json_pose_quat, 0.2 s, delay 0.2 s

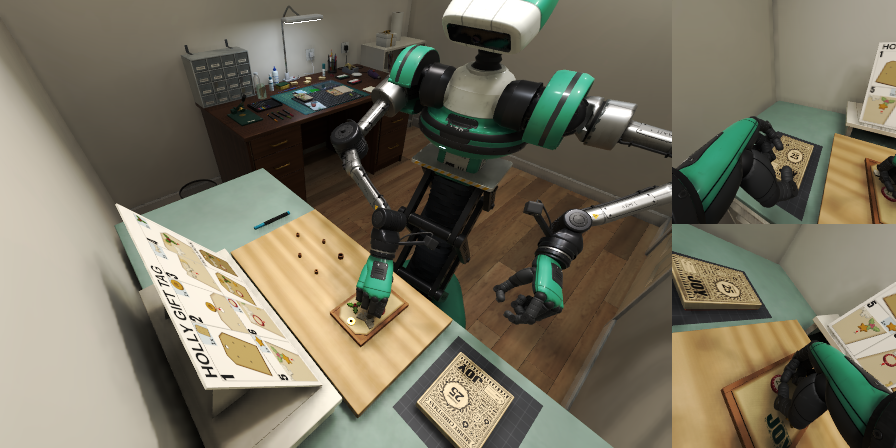R 575 85 897, 6 2 -100, 91 41 6, 0, tips 17 37 107, 19 52 108, 6 43 74, -10 40 66, -21 40 59. L 490 304 1020, 50 -42 -76, -79 -57 -20, 14, tips 17 -26 106, 17 -68 108, 7 -43 74, -10 -40 66, -21 -39 60. Base. Camera 953 272 1543, -56 -48 -67, -65 76 0
{"right": {"position": [0.575, 0.085, 0.897], "rotation": [0.020, 0.541, 0.840, 0.026], "gripper": 0.000, "thumb": [0.017, 0.037, 0.107], "index": [0.019, 0.052, 0.108], "middle": [0.006, 0.043, 0.074], "ring": [-0.010, 0.040, 0.066], "little": [-0.021, 0.040, 0.059]}, "left": {"position": [0.490, 0.304, 1.020], "rotation": [0.066, 0.818, -0.456, 0.343], "gripper": 0.014, "thumb": [0.017, -0.026, 0.106], "index": [0.017, -0.068, 0.108], "middle": [0.007, -0.043, 0.074], "ring": [-0.010, -0.040, 0.066], "little": [-0.021, -0.039, 0.060]}, "base": [0.000, 0.000, 0.000]}

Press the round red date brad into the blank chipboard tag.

{"right": {"position": [0.575, 0.085, 0.891], "thumb": [0.017, 0.040, 0.106], "index": [0.019, 0.051, 0.108], "little": [-0.022, 0.040, 0.059]}, "left": {"thumb": [0.017, -0.026, 0.107], "little": [-0.021, -0.038, 0.060]}}
